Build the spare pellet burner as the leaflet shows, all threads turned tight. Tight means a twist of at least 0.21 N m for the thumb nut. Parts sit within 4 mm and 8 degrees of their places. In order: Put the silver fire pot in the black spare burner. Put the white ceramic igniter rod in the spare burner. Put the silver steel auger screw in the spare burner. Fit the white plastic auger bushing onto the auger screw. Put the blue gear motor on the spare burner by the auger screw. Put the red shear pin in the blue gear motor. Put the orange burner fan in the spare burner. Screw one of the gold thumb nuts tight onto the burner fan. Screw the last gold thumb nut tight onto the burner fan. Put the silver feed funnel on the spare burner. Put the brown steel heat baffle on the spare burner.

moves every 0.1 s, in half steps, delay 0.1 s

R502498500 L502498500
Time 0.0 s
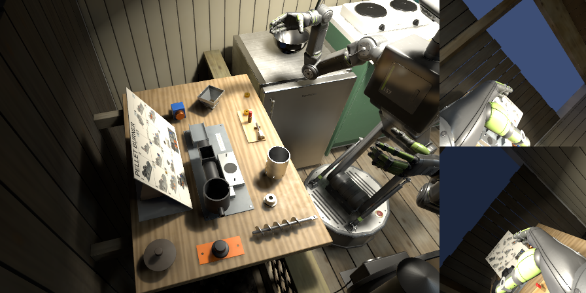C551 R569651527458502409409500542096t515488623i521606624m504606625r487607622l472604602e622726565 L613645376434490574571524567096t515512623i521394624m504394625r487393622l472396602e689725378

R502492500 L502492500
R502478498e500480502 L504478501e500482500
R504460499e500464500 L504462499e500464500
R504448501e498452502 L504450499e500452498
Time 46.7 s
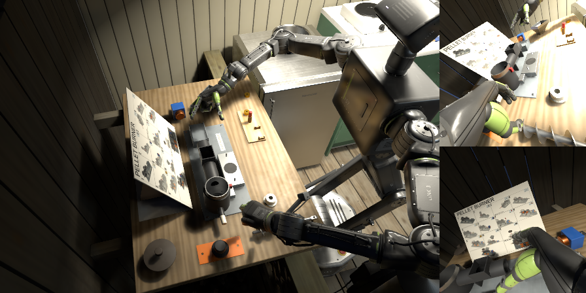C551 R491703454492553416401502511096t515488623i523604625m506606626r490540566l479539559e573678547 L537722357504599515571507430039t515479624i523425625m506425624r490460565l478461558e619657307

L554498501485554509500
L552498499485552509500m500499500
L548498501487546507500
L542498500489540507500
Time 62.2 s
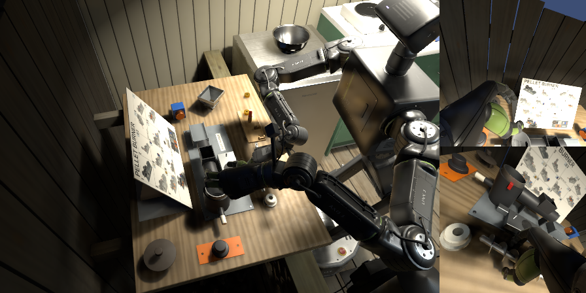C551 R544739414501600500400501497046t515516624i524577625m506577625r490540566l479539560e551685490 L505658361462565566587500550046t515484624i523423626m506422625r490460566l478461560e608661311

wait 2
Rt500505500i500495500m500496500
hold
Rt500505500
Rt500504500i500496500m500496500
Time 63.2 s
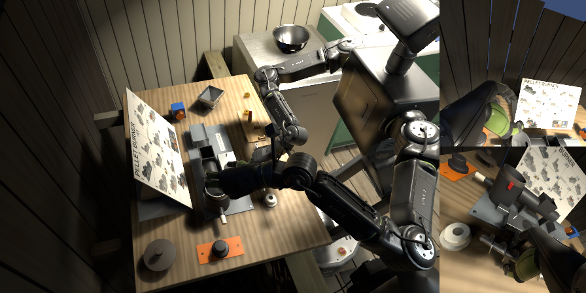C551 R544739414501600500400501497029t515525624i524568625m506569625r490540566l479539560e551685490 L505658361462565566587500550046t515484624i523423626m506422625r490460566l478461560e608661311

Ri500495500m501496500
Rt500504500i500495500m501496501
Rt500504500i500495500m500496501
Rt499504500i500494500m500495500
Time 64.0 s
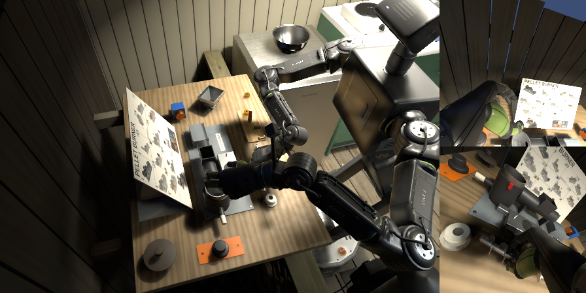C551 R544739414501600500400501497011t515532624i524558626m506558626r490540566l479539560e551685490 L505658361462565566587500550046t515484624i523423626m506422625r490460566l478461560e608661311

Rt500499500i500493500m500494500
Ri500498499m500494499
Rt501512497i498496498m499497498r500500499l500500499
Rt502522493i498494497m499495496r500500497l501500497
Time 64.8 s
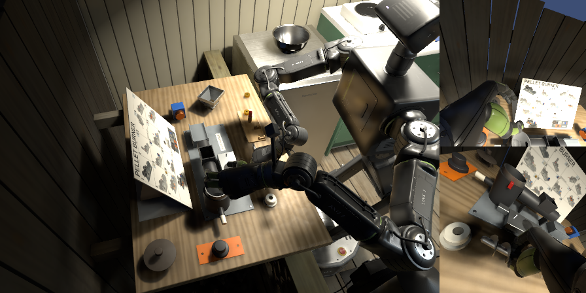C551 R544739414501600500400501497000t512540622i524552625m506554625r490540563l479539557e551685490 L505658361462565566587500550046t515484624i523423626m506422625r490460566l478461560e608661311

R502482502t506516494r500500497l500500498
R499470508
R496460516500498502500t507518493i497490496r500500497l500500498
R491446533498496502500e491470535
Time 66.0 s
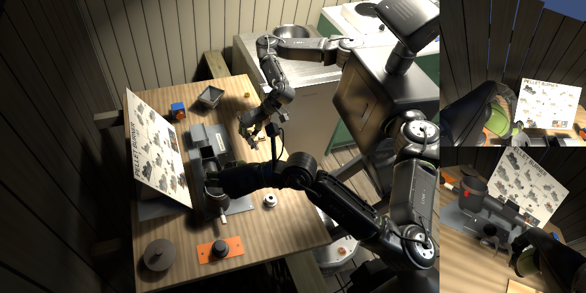C551 R527716446497600493401496486000t512540622i524551624m505552624r490541557l478541551e557669531 L505658361462565566587500550046t515484624i523423626m506422625r490460566l478461560e608661311

R415498566498494504500e535490556
R410502556496492504500e526492539
R407504549496494504500e514494519
R403508545497494506500e505500507
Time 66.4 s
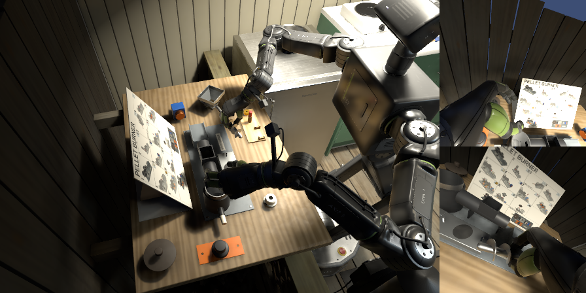C551 R510717457496599490402494481000t512540622i524550624m507552624r490542556l478542551e563667540 L505658361462565566587500550046t515484624i523423626m506422625r490460566l478461560e608661311

R402512541497494506500e496500496
R406516535498494504500t508518493i496489495m498490495r500501500
R413514530496496504500
R432516513498496504500
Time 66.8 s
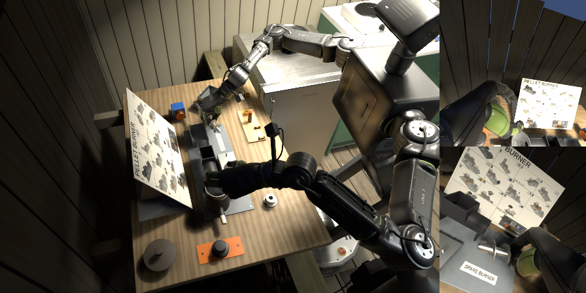C551 R489721465494599488403492477000t512540622i524551624m507551624r490542556l478542551e562668538 L505658361462565566587500550046t515484624i523423626m506422625r490460566l478461560e608661311

R454516500t509519493i497488495
R480514480500498502500
R499510474
R506506477500500502500t510519492i496487494m498489494
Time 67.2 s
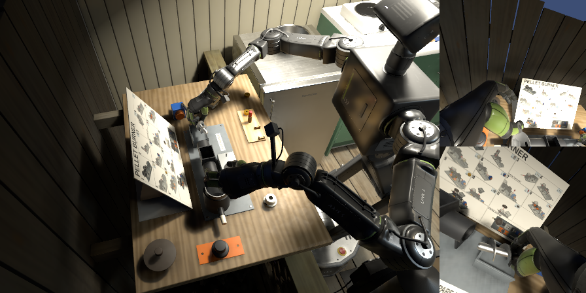C551 R480725464494599487404491475000t513540623i524551625m507551624r490543556l478542551e559670533 L505658361462565566587500550046t515484624i523423626m506422625r490460566l478461560e608661311

R508502485
hold
Rt509518493m500492496
hold
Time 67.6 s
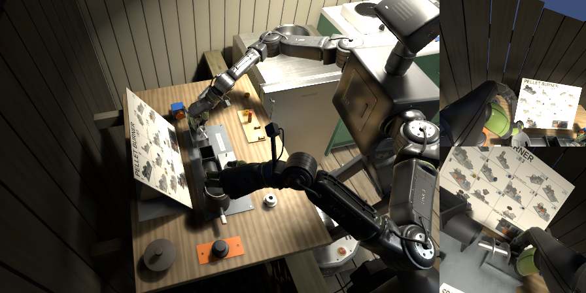C551 R481726461493599487404490475000t515541622i527549624m506549623r490543556l478542551e558671532 L505658361462565566587500550046t515484624i523423626m506422625r490460566l478461560e608661311

R502496500
Ri492486494
hold
Ri492485493m498491495
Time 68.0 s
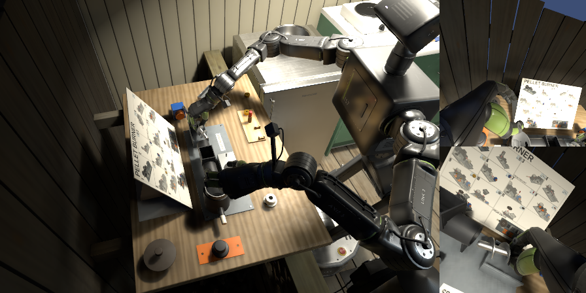C551 R481726461493599487404490475000t515541623i527549625m507549624r490543556l478542551e558671532 L505658361462565566587500550046t515484624i523423626m506422625r490460566l478461560e608661311

hold
hold
Rt504521492i496485494
Ri497486494
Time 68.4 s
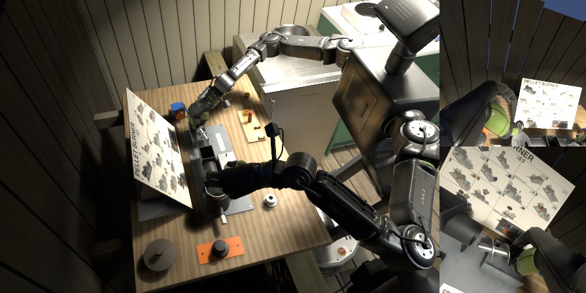C551 R481726461493599487404490475000t512541623i522551625m508549624r490543556l478542551e558671532 L505658361462565566587500550046t515484624i523423626m506422625r490460566l478461560e608661311

hold
Rt510522491
Ri502490496m498491495
hold
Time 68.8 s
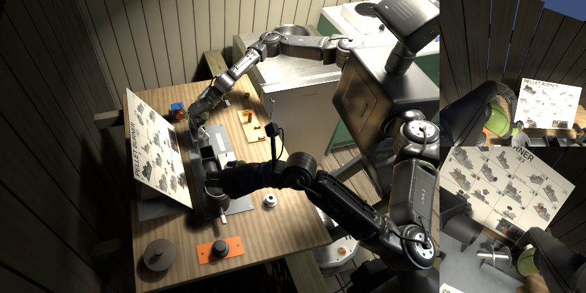C551 R481726461493599486404490475000t507539623i518548624m507549624r490543556l478542551e558671532 L505658361462565566587500550046t515484624i523423626m506422625r490460566l478461560e608661311

Rm497490494
R504494500500502502500
R504494498498510504500
R504496496495520506500
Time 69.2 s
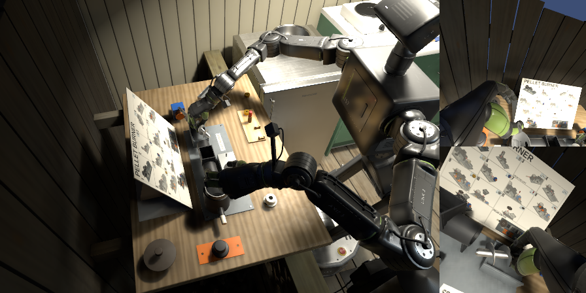C551 R481726461492599486403489477000t511539623i524548625m508549624r490543556l478542551e559672532 L505658361462565566587500550046t515484624i523423626m506422625r490460566l478461560e608661311

R505498494495530506500
R505500492493536507500e495514485
R505500492493538509500
R505500492493536507500
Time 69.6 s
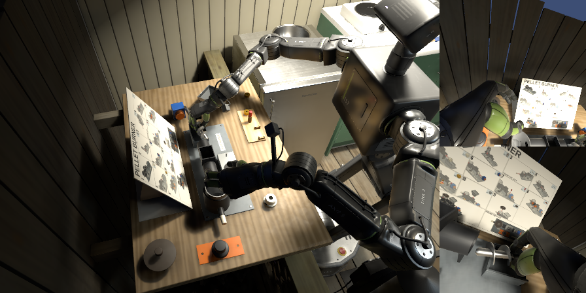C551 R481727460484597484401484500000t511539623i524548625m508549624r490543556l478542551e558675530 L505658361462565566587500550046t515484624i523423626m506422625r490460566l478461560e608661311

R505500492495526506500
R503498492498514504500t506523491i496491496m497488493
R504500496500506502500
hold
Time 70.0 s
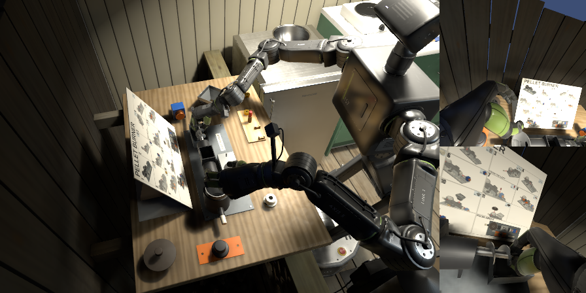C551 R481727458478596484403481517000t510540623i524548625m506549624r490543556l478542551e558678527 L505658361462565566587500550046t515484624i523423626m506422625r490460566l478461560e608661311

hold
R502494502t506523490m500490494
hold
Rm501491495
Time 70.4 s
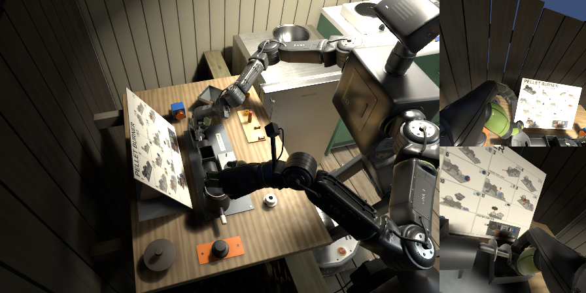C551 R481728458478596484403481517000t510540623i523549625m502548624r490543556l478542551e558678527 L505658361462565566587500550046t515484624i523423626m506422625r490460566l478461560e608661311

hold
Rt506523491
Rm498490494
R504496500504498502500m497489494
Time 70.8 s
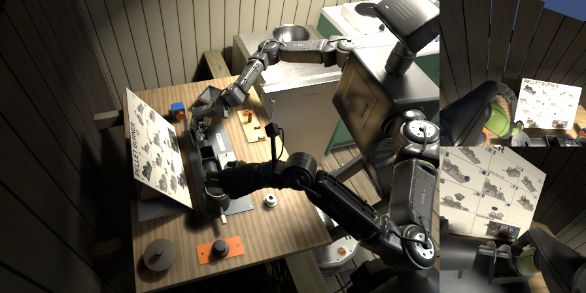C551 R481728458478596484403481517000t510540623i524549625m508550625r490543556l478542551e558678527 L505658361462565566587500550046t515484624i523423626m506422625r490460566l478461560e608661311

R504496498510494505500
R504496496511492507500t505523490
R504496496513492509500
R506496499515490510500
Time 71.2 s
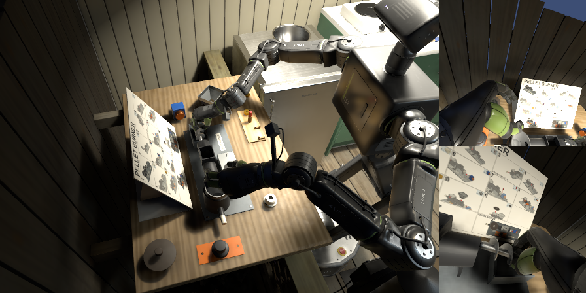C551 R481728457474596490404475511000t510540623i524549625m504549624r490543556l478542551e557678526 L505658361462565566587500550046t515484624i523423626m506422625r490460566l478461560e608661311

R506496499515490508500
R504496498511492507500
R504496496509494507500
R507496495
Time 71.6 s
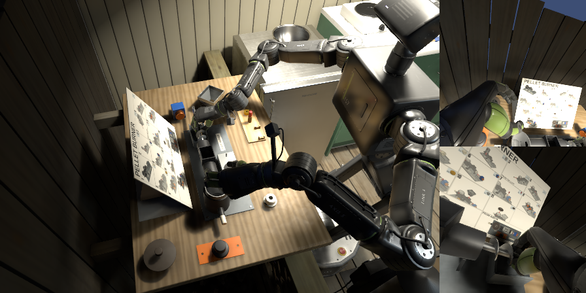C551 R481728457470595496405470503000t510540623i524549625m504549624r490543556l478542551e557678526 L505658361462565566587500550046t515484624i523423626m506422625r490460566l478461560e608661311

R505496494
R504496496
hold
Rt505523490i497491496
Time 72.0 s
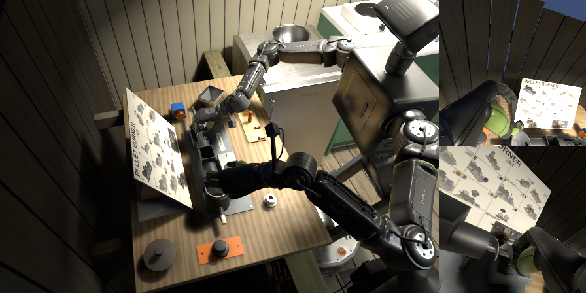C551 R482728456469595497405469502000t510540623i524549625m504549624r490543556l478542551e557678525 L505658361462565566587500550046t515484624i523423626m506422625r490460566l478461560e608661311

hold
hold
R502496500504498500500
R504494496506498499500
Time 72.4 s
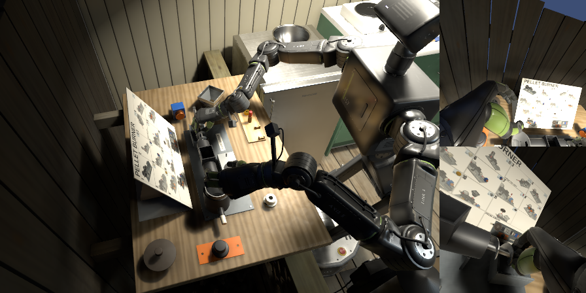C551 R482728456469595497405469502000t510541623i523550625m504549625r490543556l478542551e557678525 L505658361462565566587500550046t515484624i523423626m506422625r490460566l478461560e608661311

R505494490506500499500
R505494488e490494483
R505496490e491496485
R505496492t504523490e495500489
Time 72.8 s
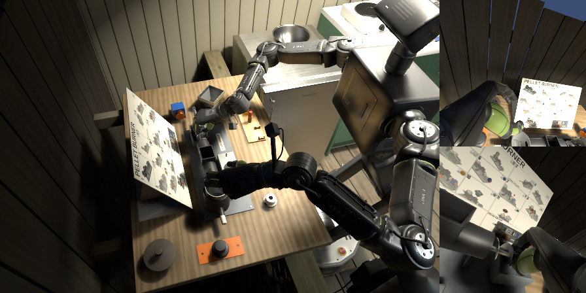C551 R483728454469595500405469500000t510541623i523550625m504549625r490543556l478542551e555677523 L505658361462565566587500550046t515484624i523423626m506422625r490460566l478461560e608661311

R503496490e495500489
R503494490
R503494490t503523490
R503494490i498491497
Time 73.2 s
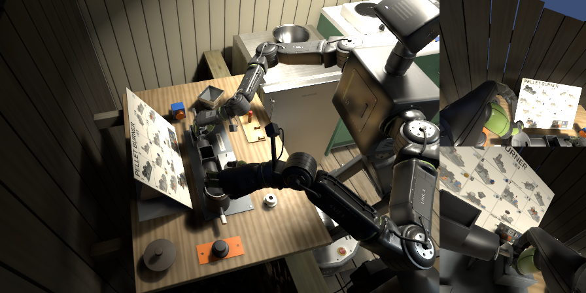C551 R483728451469595500405469500000t510541623i523550625m504549625r490543556l478542551e555678521 L505658361462565566587500550046t515484624i523423626m506422625r490460566l478461560e608661311

R503494494
hold
Rt503522490i497489495
hold
